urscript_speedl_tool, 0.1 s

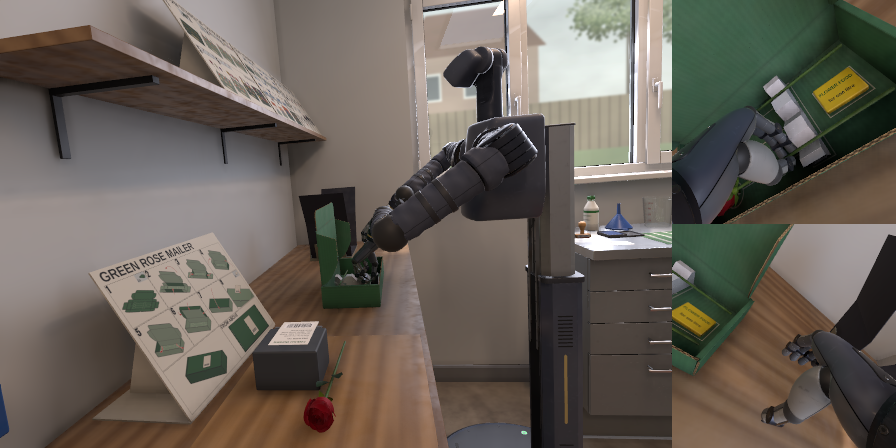R 146 290 1586, -8 100 1, -99 -8 14, 80, tips 15 -1 124, 21 94 125, 4 94 125, -12 94 122, -28 95 107. L 85 364 1310, 20 98 -3, 97 -20 -15, 1, tips 15 -37 124, 24 -53 125, 6 -52 126, -10 -43 56, -22 -42 50. Base. Camera 393, -1 13 99, 100 8 0

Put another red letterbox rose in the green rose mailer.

speedl(in_tool([0.000, 0.000, 0.000, 0.00, 0.00, 0.00]), a=5) # right
rq_move(43) # right
set_thumb([0.000, 0.000, 0.000]) # right
set_index([0.000, 0.000, 0.000]) # right
set_middle([0.000, 0.000, 0.000]) # right
set_ring([0.000, 0.000, 0.000]) # right
set_little([0.000, 0.000, 0.000]) # right
speedl(in_tool([0.000, 0.000, 0.000, 0.00, 0.00, 0.00]), a=5) # left
rq_move(244) # left
set_thumb([0.000, 0.019, -0.003]) # left
set_index([0.003, -0.022, 0.001]) # left
set_middle([0.001, -0.021, 0.003]) # left
set_ring([0.000, 0.000, 0.000]) # left
set_little([0.000, 0.000, 0.000]) # left
set_base([0.000, 0.000, 0.00])
